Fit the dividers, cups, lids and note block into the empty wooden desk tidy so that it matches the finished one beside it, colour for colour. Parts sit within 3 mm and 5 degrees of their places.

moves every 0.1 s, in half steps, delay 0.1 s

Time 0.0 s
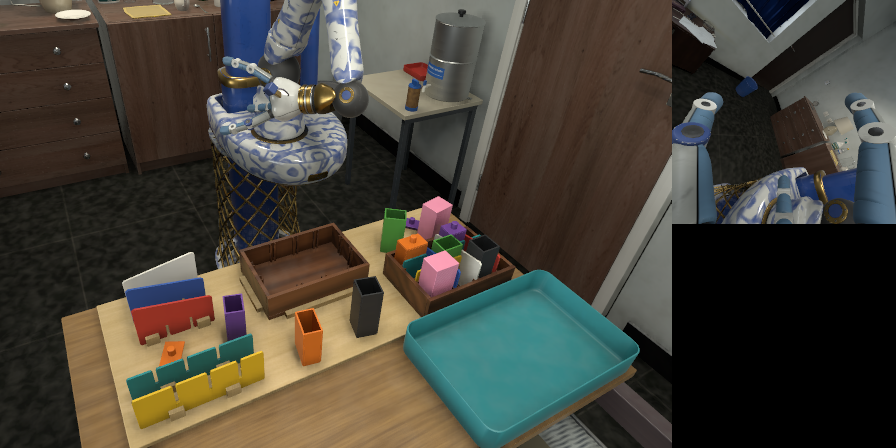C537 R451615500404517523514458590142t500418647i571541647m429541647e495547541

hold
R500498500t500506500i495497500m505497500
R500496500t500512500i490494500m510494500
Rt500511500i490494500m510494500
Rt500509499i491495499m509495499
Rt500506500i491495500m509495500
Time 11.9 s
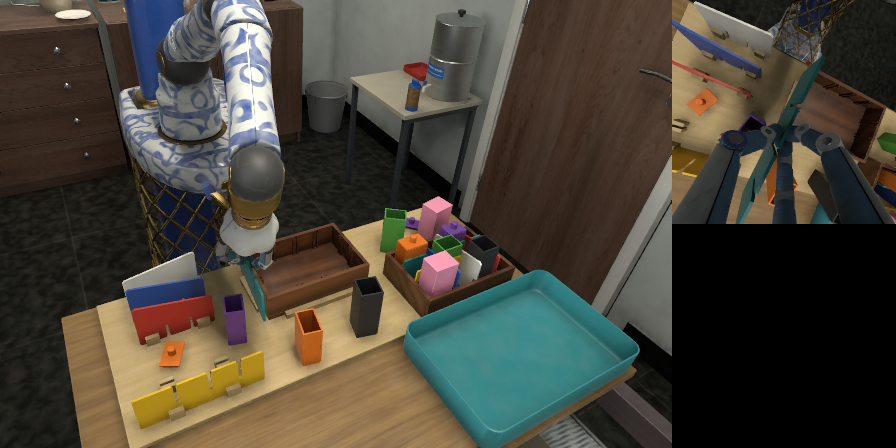C537 R469647414479592532584500555000t500490646i505504645m495504646e463552464

R534504565500422500500
R532504567498422500500
R532504567498420498500e516460568
R533504565500420498500
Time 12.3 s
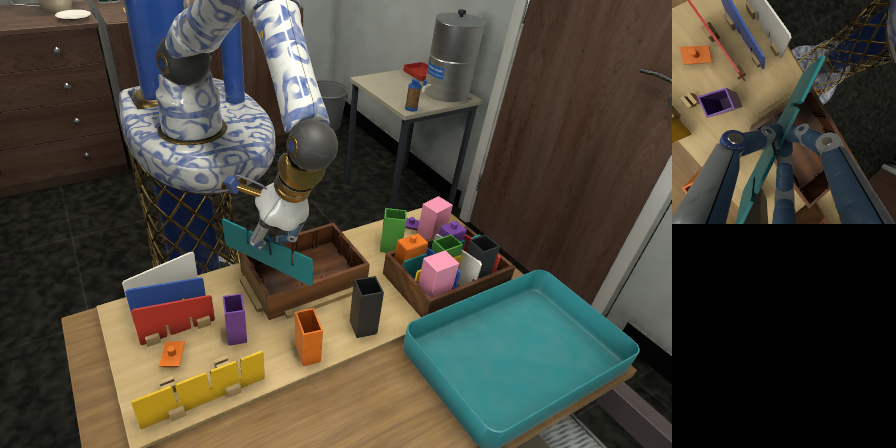C537 R476648427464592515540501592000t500490646i505504645m495504646e467543478

R533504565500422500500
R531504565500422500500
R531506565500422498500
R529512561500428498500
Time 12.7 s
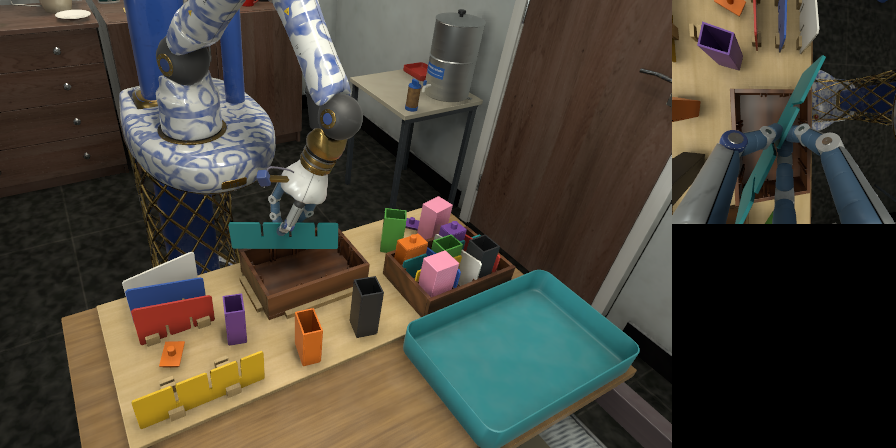C537 R483649439462592493483500599000t500490646i505504645m495504646e466536490

R520526546500446498500
R512536527500466500500
R505528512
R502510504500496500500
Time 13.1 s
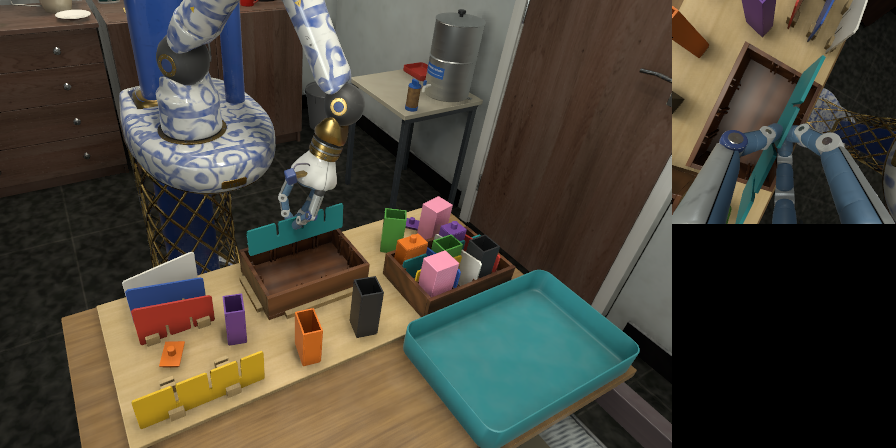C537 R487655447467592480450500586000t500490646i505504645m495504646e468536494

hold
hold
R500500500
R500502498
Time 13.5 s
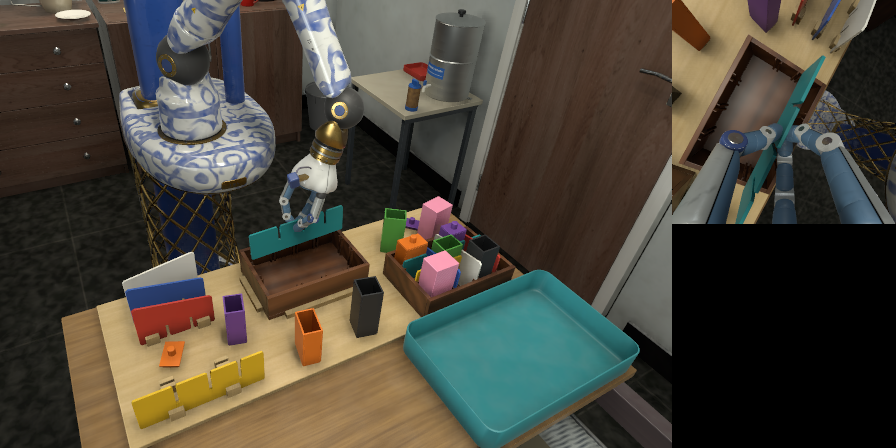C537 R487656448467592480449501586000t500490646i505504645m495504646e468536494

R502506498498500498500
R502508498
R500508500
R500508500
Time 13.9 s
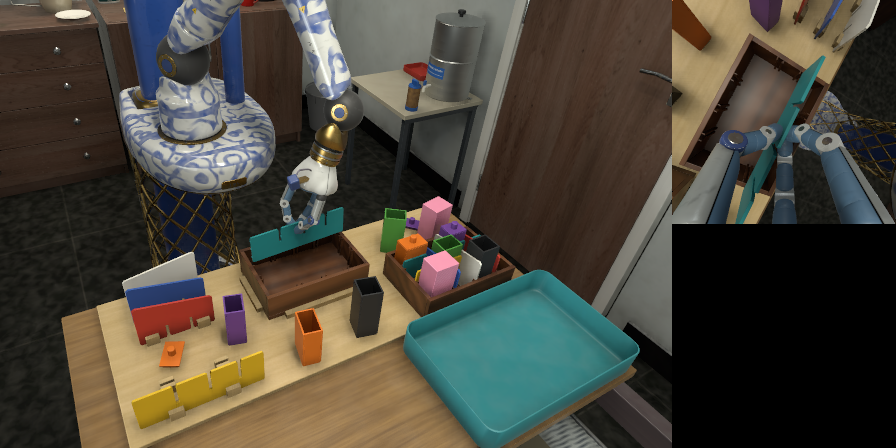C537 R487657447468593479449502586000t500490646i505504645m495504646e468536494

R500510500
R500510500
R498508500
R496508500498500500500
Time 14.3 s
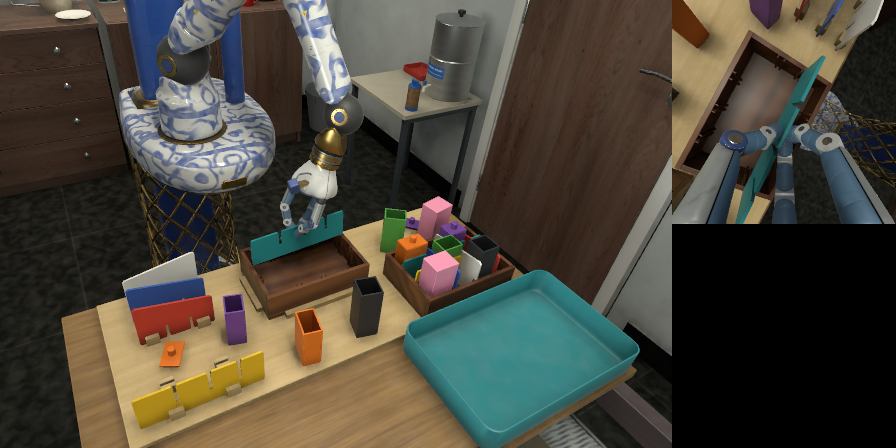C537 R487659447468593479449502586000t500490646i505504645m495504646e470537493

R496506498
R498506500498500502500
R500506500498500504500
R500508500497500506500
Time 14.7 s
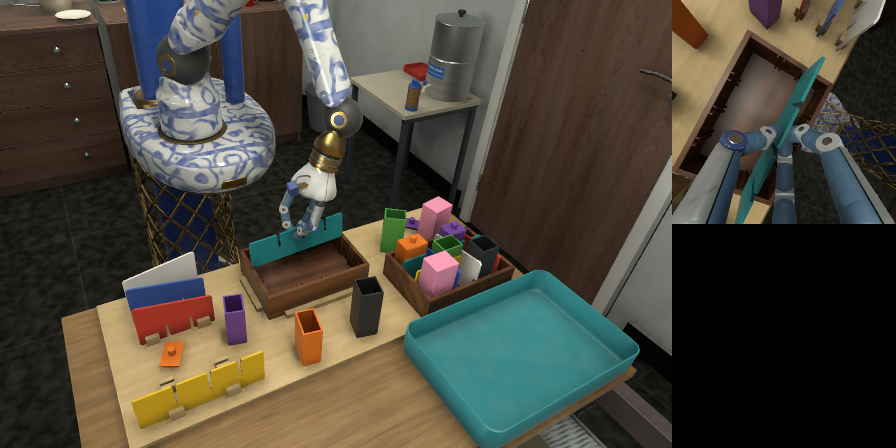C537 R487661447467592478449503586000t500490646i505504645m495504646e471538493

R502508500497500506500e517512510
R502508502
R502510502498500502500
R502510502
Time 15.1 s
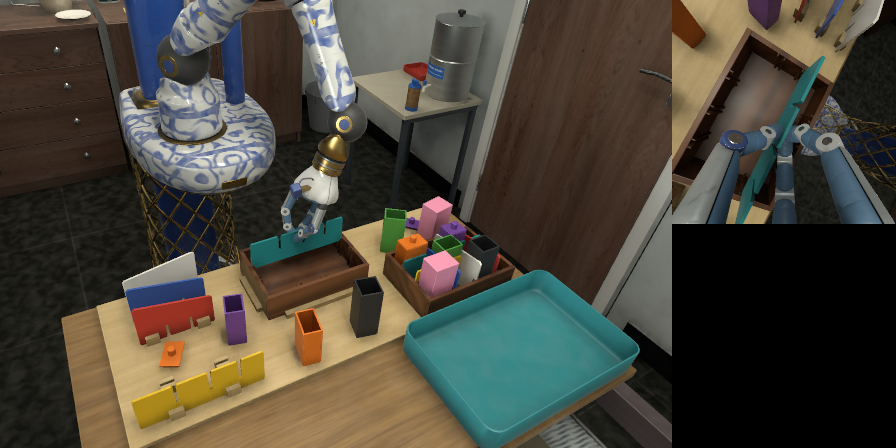C537 R487662447465591477449502586000t500490646i505504645m495504646e474540494

R502510500
R500510500
R500510500
R500508500
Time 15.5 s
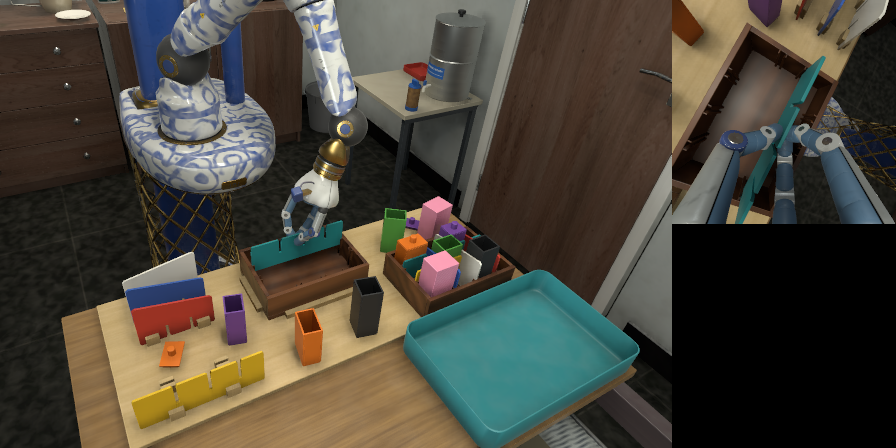C537 R488665448464590477449502586000t500490646i505504645m495504646e475542494

R500508500
R500510500
R500510500
R500510500
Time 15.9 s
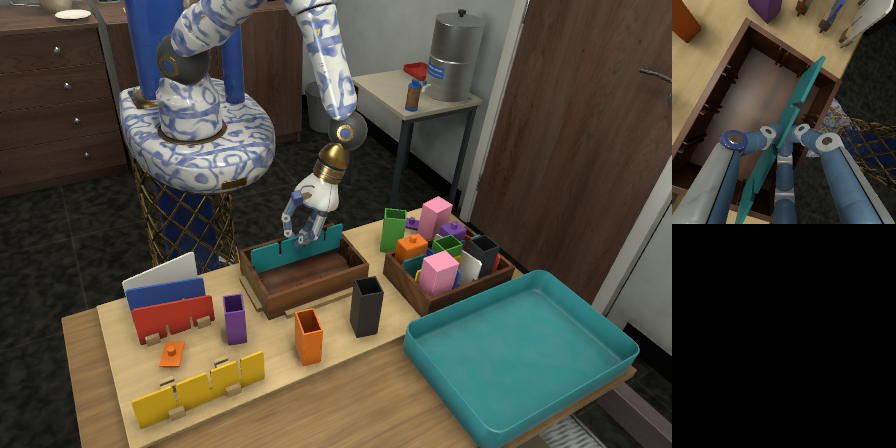C537 R488667448464590477449502586000t500490646i505504645m495504646e477543494

R500508500
R500508500
R500508500
R500510500
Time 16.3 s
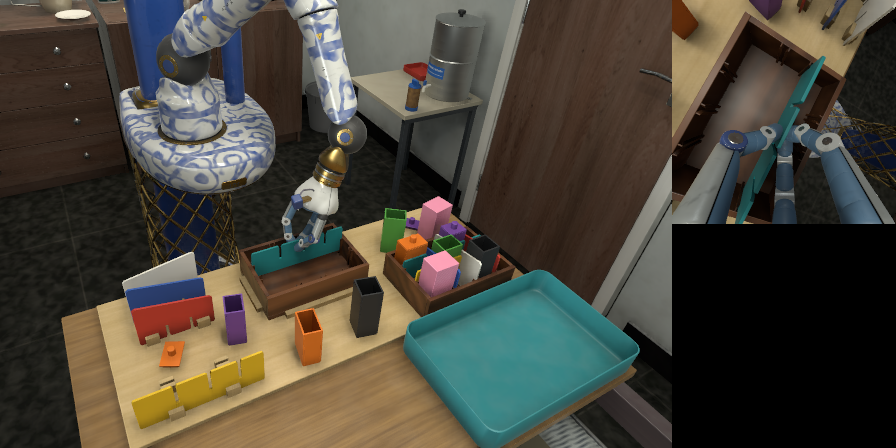C537 R488669448465590476449502586000t500490646i505504645m495504646e478545493

R500510500
R500510500
R500510500
R500510500
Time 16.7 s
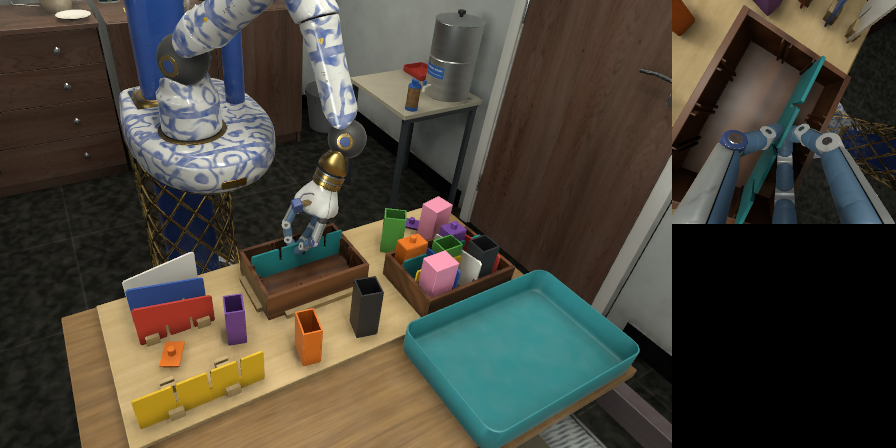C537 R488671448464590477449502586000t500490646i505504645m495504646e479546493

R500508500
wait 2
Rt500513493i485491489m515490489
R498500500t500499500i499500500m501500500
Ri501500500m499500500
Rt500499500i501500500m499500500
Rt500499499i501500499m499500499
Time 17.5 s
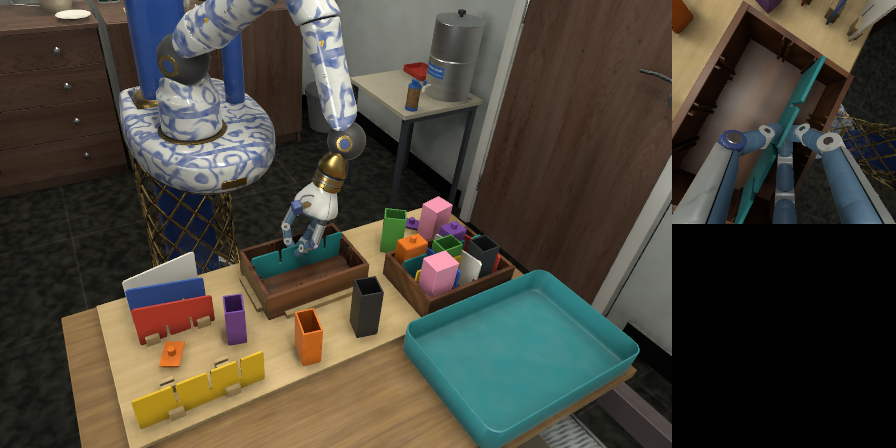C537 R488672448465591476449503586004t500488646i507506646m493506647e479547493

R500498500t500498499i502501499m498501499
R500476500t500491500i510505500m491504500
R500448498t500488500i514506500m489505500
R499414494t500492501i511505501
R494398481500500502500t500498500i505502501e446448515
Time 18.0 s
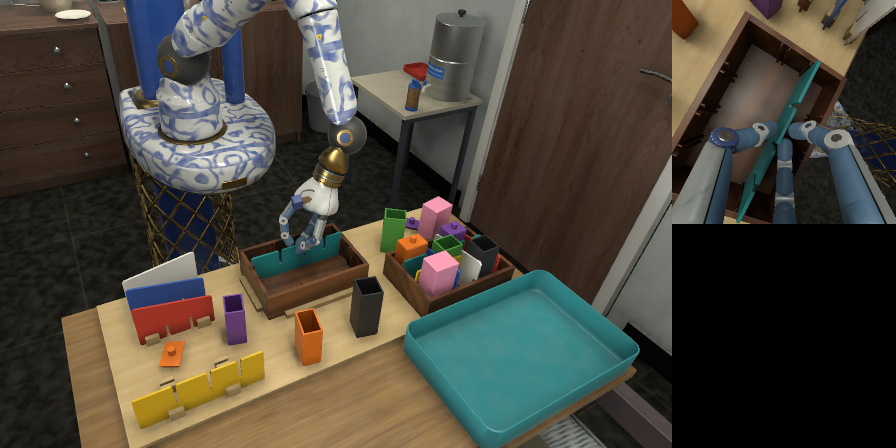C537 R488667447465591476449503586019t500480646i514509645m486509646e477543493

R479418444499500506500m498501501e460468497
R466454409499500508500t500501500e481496470
R458486384497502508500e496518451
R454502380495500508500e503530444
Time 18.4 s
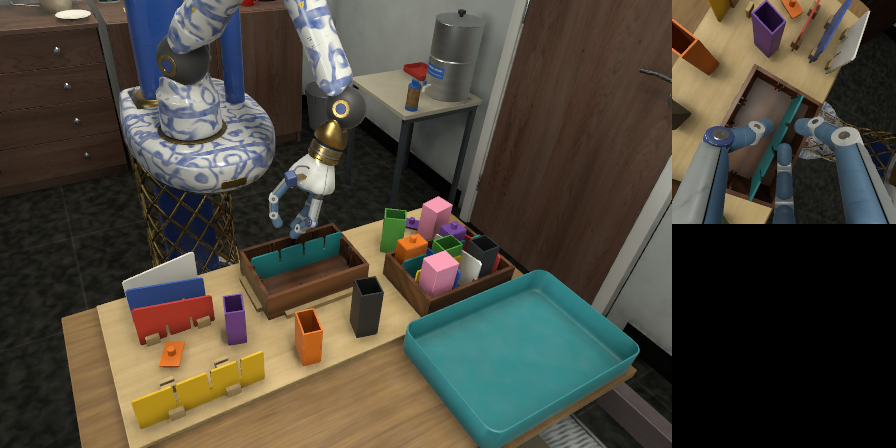C537 R484651437462589476449502586028t500478646i519511646m481511647e468537492

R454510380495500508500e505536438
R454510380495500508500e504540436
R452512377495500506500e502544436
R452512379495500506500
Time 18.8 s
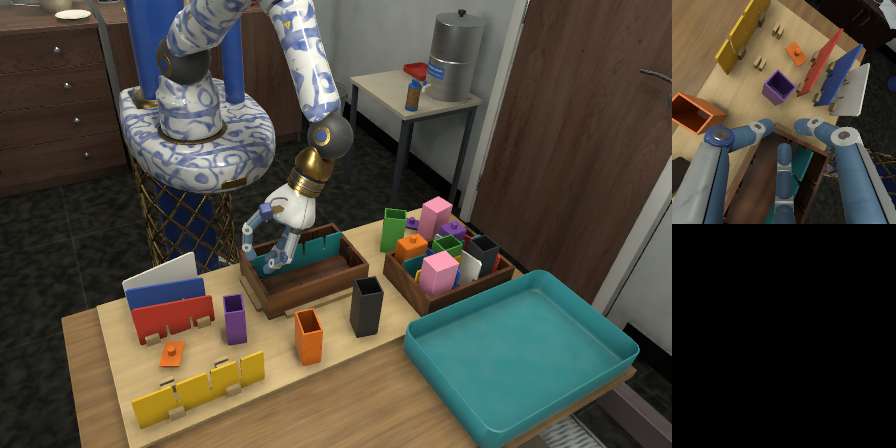C537 R473652412457587475450500587028t500478646i519511646m481511647e468544479

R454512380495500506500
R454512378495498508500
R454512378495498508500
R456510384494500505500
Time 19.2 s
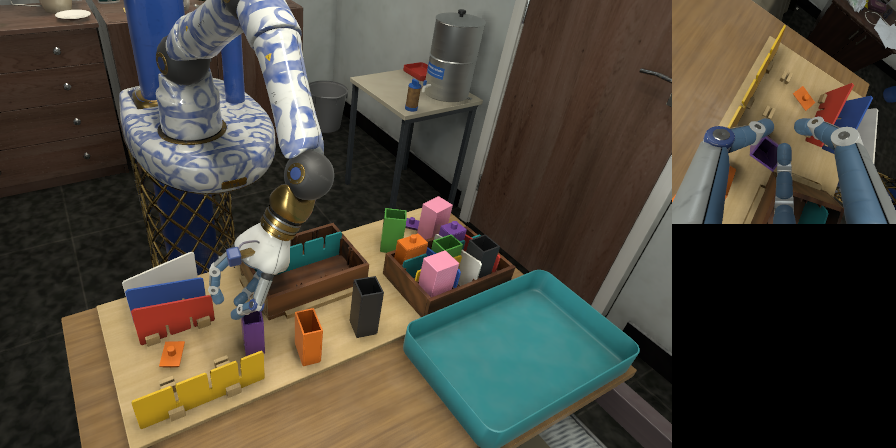C537 R462654384452583473450499587028t500478646i519511646m481511647e465559461

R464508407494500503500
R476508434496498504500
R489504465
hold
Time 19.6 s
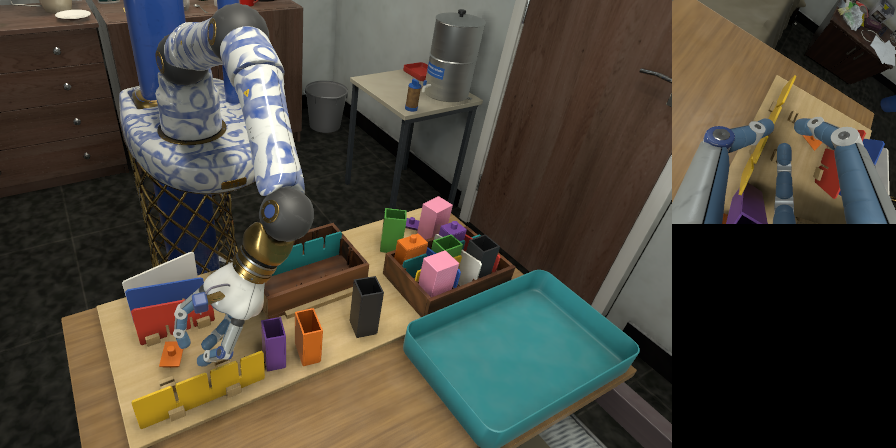C537 R455655366449581472450499587028t500478646i519511646m481511647e462569452

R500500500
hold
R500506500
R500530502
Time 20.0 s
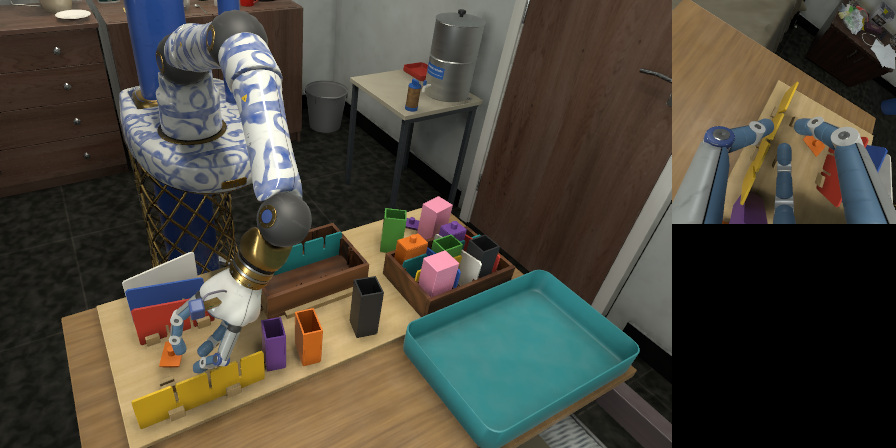C537 R455655366449581471450500587028t500478646i519511646m481511647e462569452

R498558504498500500500
R498574504
R500572504
R500546502
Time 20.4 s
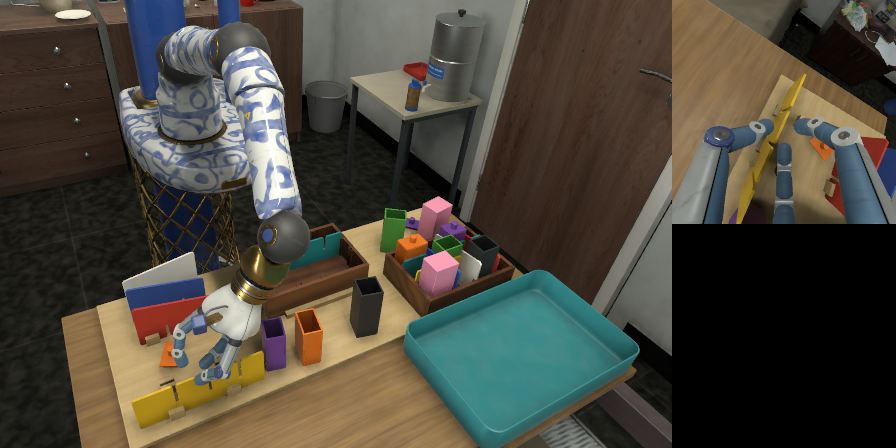C537 R454667366449581470450500587028t500478646i519511646m481511647e464577450

hold
R500500500
hold
hold
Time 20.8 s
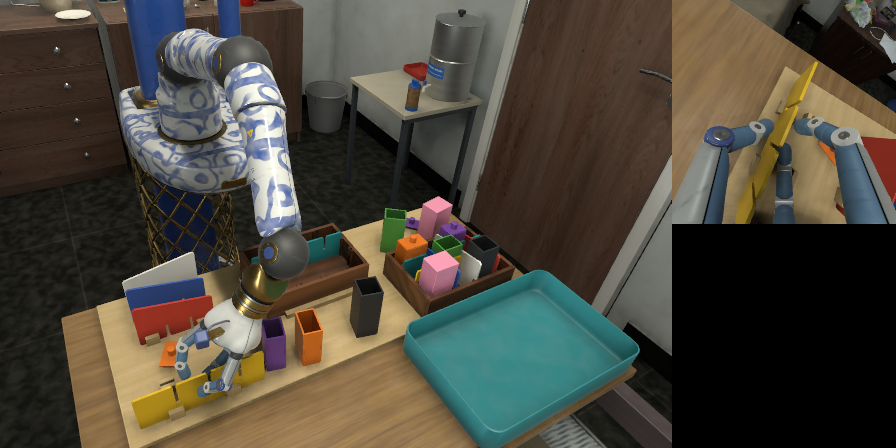C537 R454671366449581470450500586028t500478646i519511646m481511647e464578450

hold
Rt500504500i496497500m505497500
hold
Rt500504500m505497499
Rt500504500i496498500m505497499
Rt500504500i496498500m505497500
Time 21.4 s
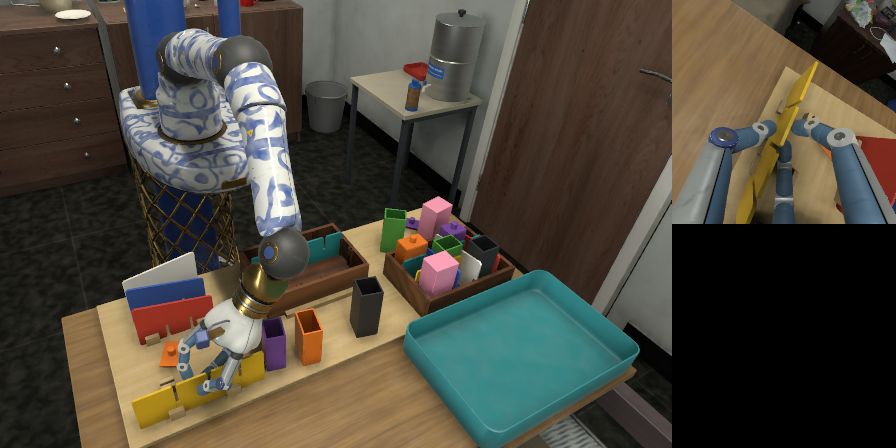C537 R454671366449581470450500586019t500482646i515509646m486509647e464578450

Rt500504500i496498500
Rt500504500i496497500m504497500
Rt500504500i496497500m505497500
Rt500505500i496497500m505497500
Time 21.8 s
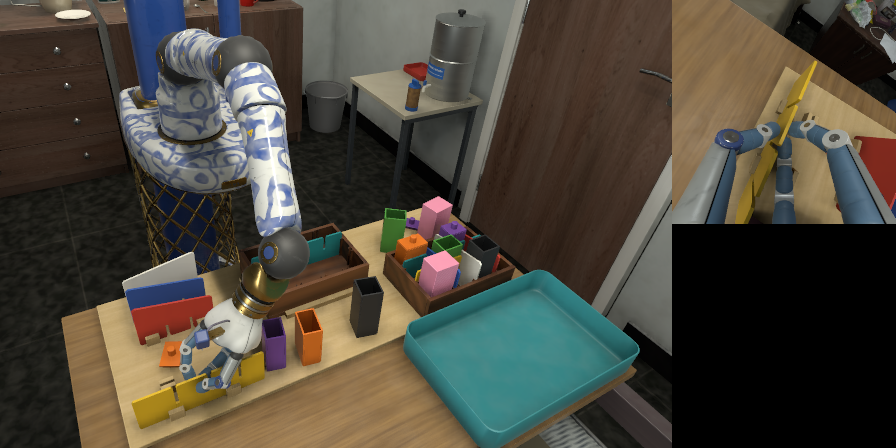C537 R454671366449581470450500586010t500487646i512507647m490506647e464578450

Rt500499500i495497500m505496500
Rt500505497i493496496m507495495
Rt500515491i483490487m517488486
Rt500524485i474485477m526484476
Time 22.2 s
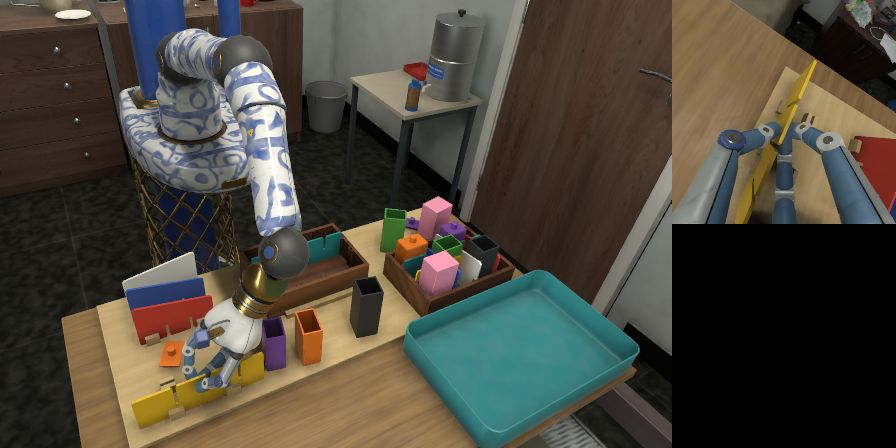C537 R454671366449581470450500587003t500488647i507504647m494504647e464578450

Rt500525484i473484476m527483475
R500486500t500524485m527483475
R500466500
R500436500e499462514
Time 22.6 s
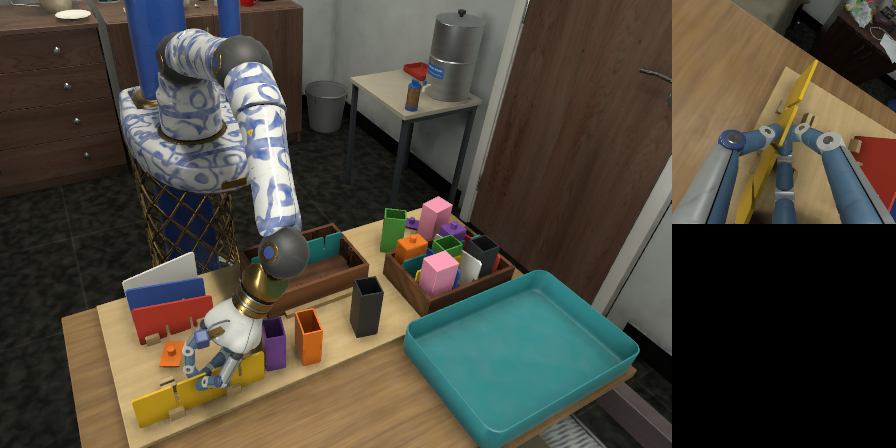C537 R454669366449581470450500587000t500490646i506504645m496504646e464576451

R500404500
R504386504
R507382511
R521410536
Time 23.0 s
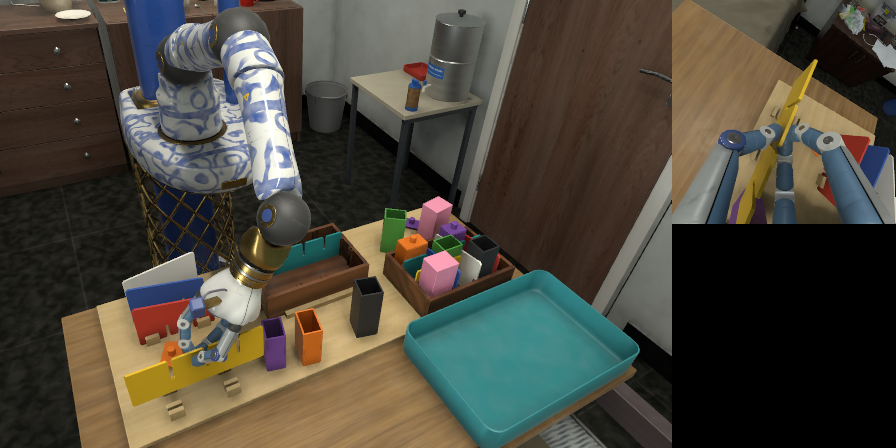C537 R455650367449581470450501586000t500490646i506504645m496504646e462563456

R540458574502502498500
R551494601
R557508611
R557510611502500498500e533464565
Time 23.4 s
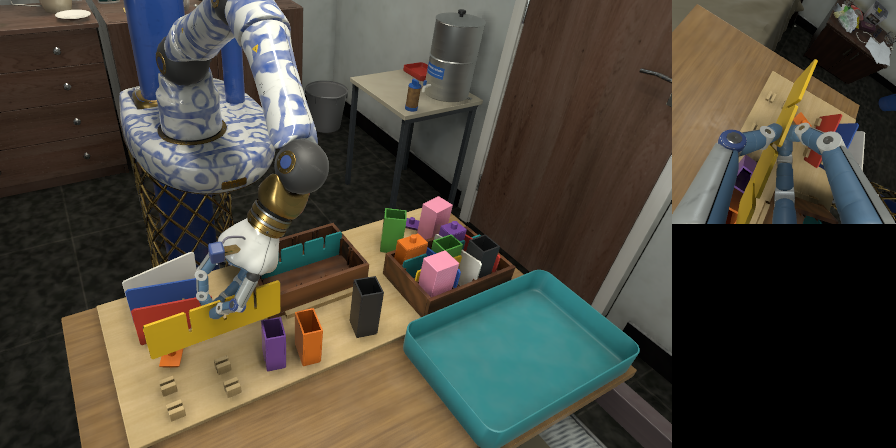C537 R463642383450581470450501587000t500490646i506504645m496504645e465551468

R557510611
R557510611
R559512609502502498500
R559512609504502498500
